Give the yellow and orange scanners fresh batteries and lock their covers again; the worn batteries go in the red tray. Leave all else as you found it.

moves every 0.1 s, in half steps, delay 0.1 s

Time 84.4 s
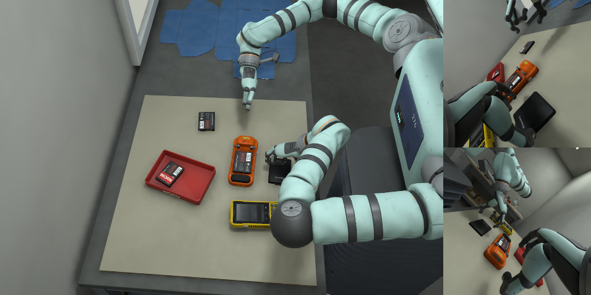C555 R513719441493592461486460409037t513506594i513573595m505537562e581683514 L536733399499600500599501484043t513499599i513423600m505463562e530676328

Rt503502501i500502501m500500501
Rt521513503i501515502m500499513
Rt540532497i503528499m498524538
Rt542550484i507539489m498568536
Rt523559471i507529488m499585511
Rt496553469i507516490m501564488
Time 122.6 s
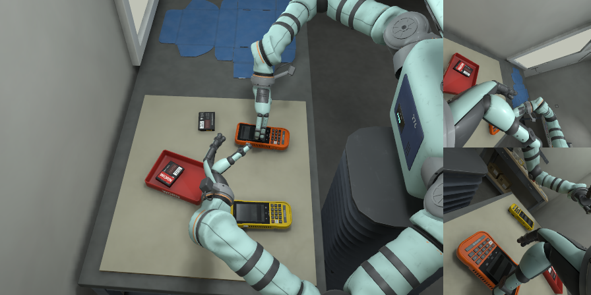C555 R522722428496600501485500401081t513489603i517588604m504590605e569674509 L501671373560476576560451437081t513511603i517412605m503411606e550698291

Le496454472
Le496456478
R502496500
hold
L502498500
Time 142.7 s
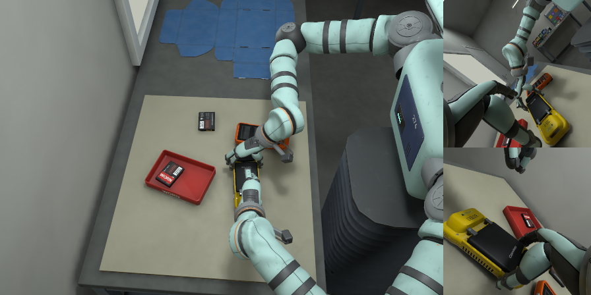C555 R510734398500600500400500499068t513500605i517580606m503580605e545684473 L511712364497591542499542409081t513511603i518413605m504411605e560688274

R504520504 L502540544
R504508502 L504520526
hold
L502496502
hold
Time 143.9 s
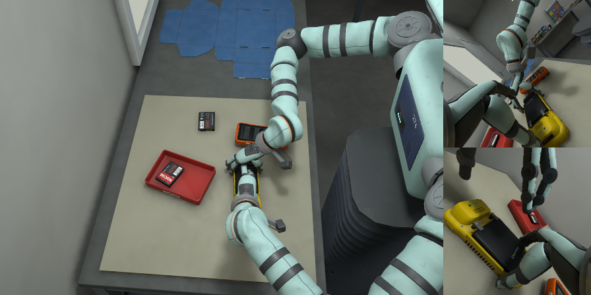C555 R510740398500600501400500499068t513500605i517580606m503580605e546688472 L510723373499592539501539408081t513511603i518413605m504411605e556693280

hold
Lt510496502i500495498m500498500
Lt537471499i502485493m500488498
Rt501538495 Lt550445485i503474484m500474491
Lt536426468i504474481m500468484
Lt498427460i503480482m500475484
Li502490490
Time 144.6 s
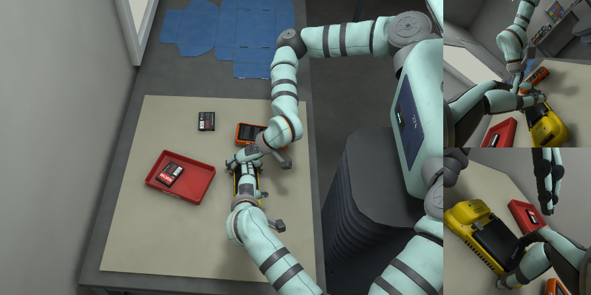C555 R510740398500600501400500499068t513500605i517580606m503580605e546688472 L510723373499592539501539408061t566461590i521390592m504385597e556693280

Lt484479488m500494494
Lt492496499i498506506m500502502
Lt496509507i493529520m499531517
Lt492521510i492556523m500573510
Lt484532507i495562513m501580478
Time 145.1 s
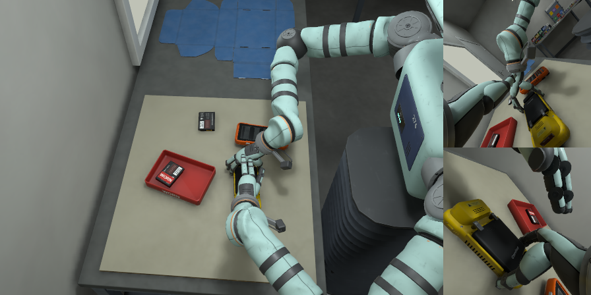C555 R510740398500600501400500499068t513500605i517580606m503580605e546688472 L510723373499592539501539408018t548417567i519391593m503381595e556693280

Lt474538497i499546501m502555461
Lt480528495
Lt487517497m501504488
Lt495506498i500503499m501501494
L502498504t498502499m500500496
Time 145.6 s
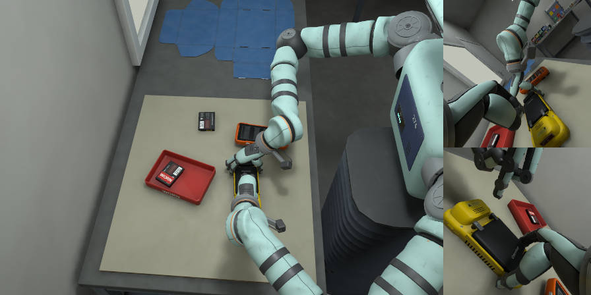C555 R510740398500600501400500499068t513500605i517580606m503580605e546688472 L510723373499592539501539408000t522460570i514456606m505463567e556693280

L500518514t499501499i500503499
Rt500538495 L498538526t498501498e490522524
L498540526500502502500e490522524
L500530518
L502522510
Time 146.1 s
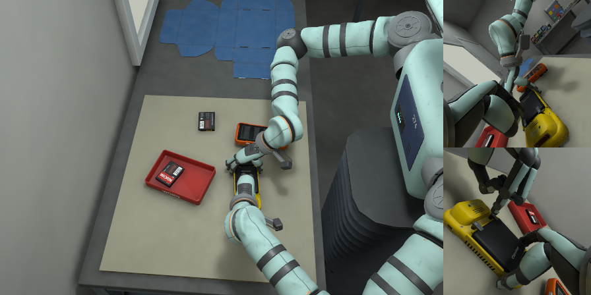C555 R510740398500600501400500499068t512500605i517580606m503580605e546688472 L509729377499592539500539408000t518462568i514460605m505463563e555697284

L504516504
L510508502
L518500504
L520496504
L520496506
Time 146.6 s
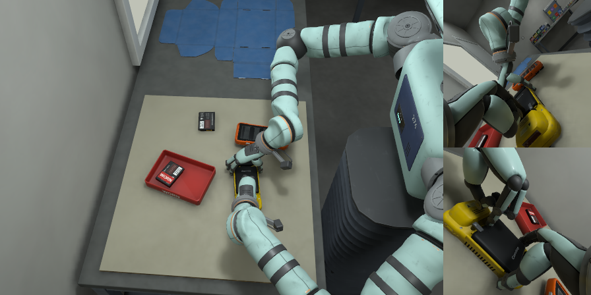C555 R510740398500600501400500499068t512500605i517580606m503580605e546688472 L511734379499592539500539408000t518463567i514460605m505463563e556700285

L518498504
L518498500
L518498498
L514496496
Rt503538496 L510496494
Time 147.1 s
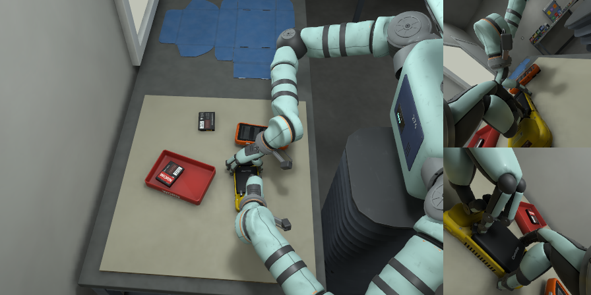C555 R510740398500600501400500499068t511500605i517579606m504580605e546688472 L516734379499592539500539408000t518463567i514459605m505463563e557700283

L508498496
L506498498
hold
L496496504
L486496510i501503499
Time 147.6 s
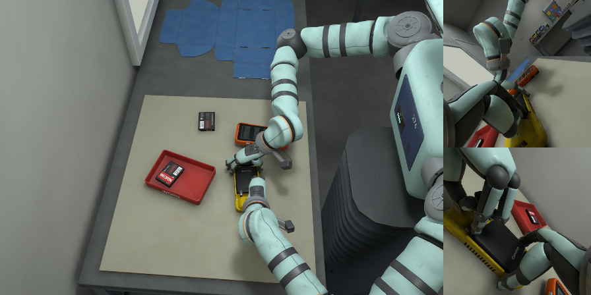C555 R510740398500600501400500498068t511499605i517579606m504580605e546688472 L517734378499592539500539408000t518463567i514458605m505463563e559699281

Rt504538496i499473499 L476496508
L470498502i500501500
L468498500
L468496500i500499500
L474496502
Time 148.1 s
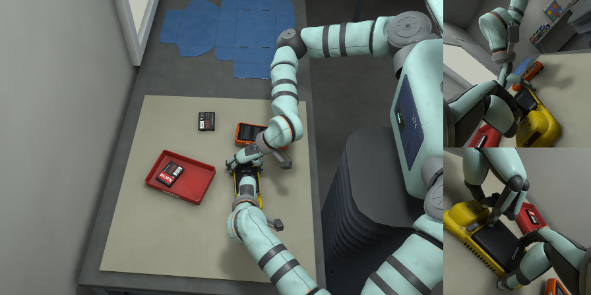C555 R510740398500600501400500498068t512499605i517579606m504580605e546688472 L510734379499592539500539408000t518463567i515460605m505463563e555700285

L482496504
L486498502
L488498500
L488496498i499498501
L490496496
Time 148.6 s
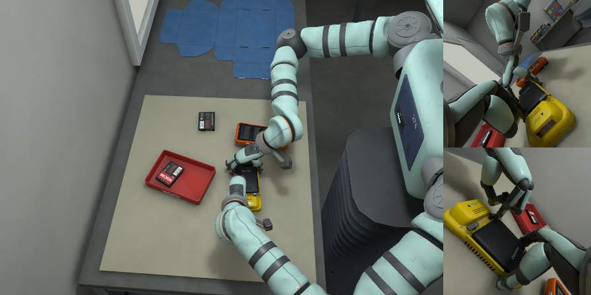C555 R510740398500600501400500498068t512499605i517579606m503580605e546688472 L504734379499592539500539408000t518463567i515461604m505463563e553700289

L492498494
L496496496
L498496498
hold
L506492502
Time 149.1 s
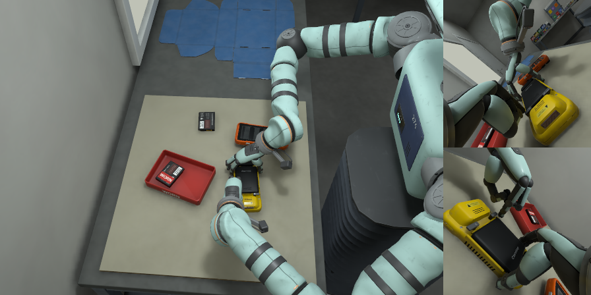C555 R510740398500600501400500498068t512499605i517579606m503580605e546688472 L502734378499592539500539408000t518463567i514459605m505463563e552700289

L510488506
L520484502
L530482494
L534486490
L530492490
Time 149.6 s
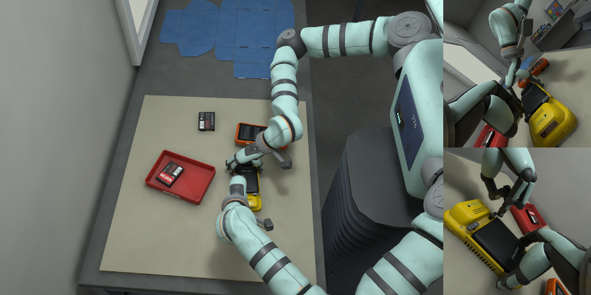C555 R510740398500600501400500498068t513499605i517579606m503580605e546688472 L505731378499592539500539408000t518463567i514459605m505463563e553698286

L518494492
L508496498
hold
hold
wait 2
L502504510
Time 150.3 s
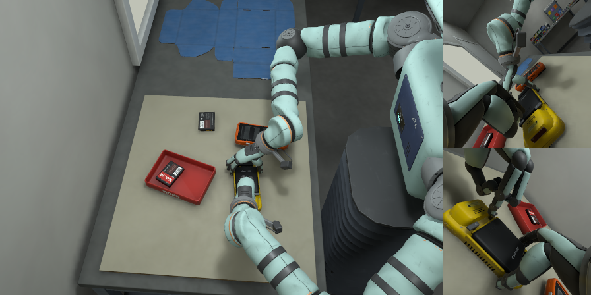C555 R510740398500600501400500498068t512499605i517579606m503580605e546688472 L509730376499592539500539408000t518463567i514459605m505463563e556698283

L504512518498500498500
L504514514
L502512506
L494506502
L486500502
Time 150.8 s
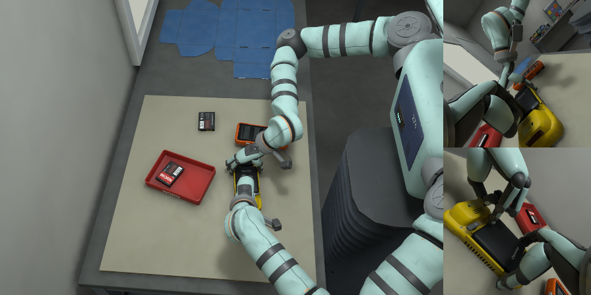C555 R510740398500600501400500498068t512499605i517579606m503580605e546688472 L510734378500592539500539408000t518463567i514459605m505463563e555700285

L484496506
L484496506
L486498502
L488498500
L488496498
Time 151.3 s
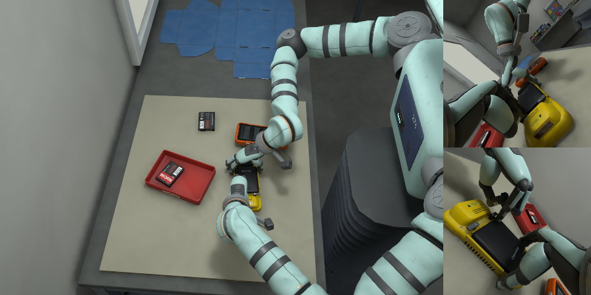C555 R510740398500600501400500498068t512499605i517579606m503580605e546688472 L505734379500592539500539408000t518463567i514459605m505463563e553700288

L490496496i500501500
L492498494
L496496494
hold
hold
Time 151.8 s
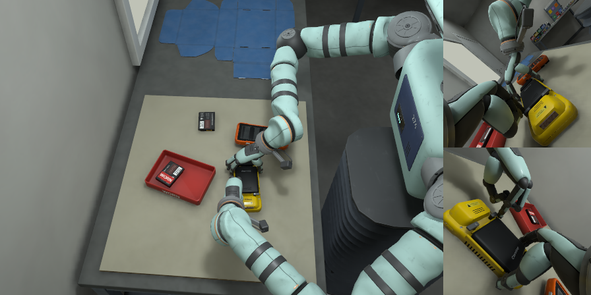C555 R510740398500600501400500498068t513499605i517579606m503580605e546688472 L502734378500592539500539408000t518463567i514459605m505463563e552700289

L504492502
L510488506
L522484502
L532482494e510486478
L532486490
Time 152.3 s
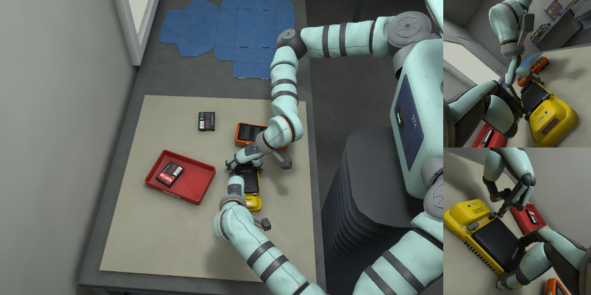C555 R510740398500600501400500498068t513499605i517579606m503580605e546688472 L504732378500592538501538408000t518463567i515461604m505463563e553699288

L528492488
L518496492
hold
hold
hold
hold
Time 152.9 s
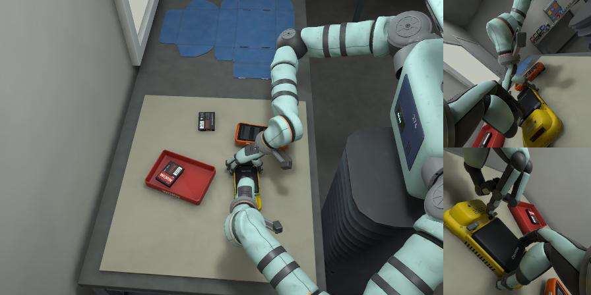C555 R510740398500600501400500498068t512499605i517579606m503580605e546688472 L510730376500592539501539408000t518463567i515461604m505463563e555697283

Rt503529498i500479500m500490499
Rt501510501i500493501m500497500
Rt500499500i500501500m500501500
Rt500499500i500501500m500501500
Rt500499500i500501500m500502500
Rt500499500i500502500m500502500
Rt500495499i500505499m500506500
Rt500494499i500506499m500507500
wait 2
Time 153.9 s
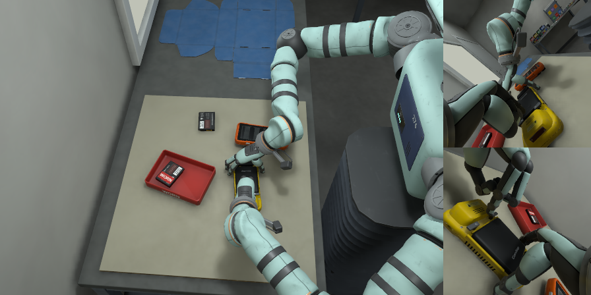C555 R510740398500600501400500499081t512491604i517588605m503588605e546688472 L510730376500592539501539408000t518463567i515461604m505463563e555697283

Ri501501500
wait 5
R502494502
R502486502
R502474500
R502458500
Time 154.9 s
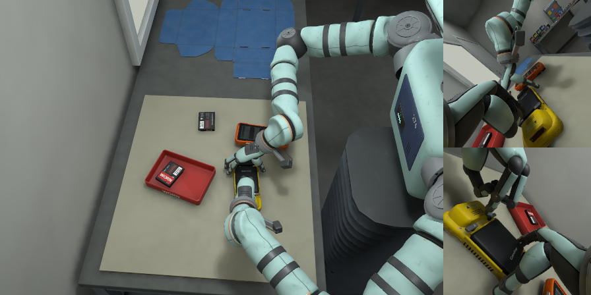C555 R510738398500600501400500499081t512490603i518589604m503590605e546687472 L510730376500592539501539408000t518463567i515461604m505463563e555697283

R502452502
R502468502
R504488500
hold
hold
hold
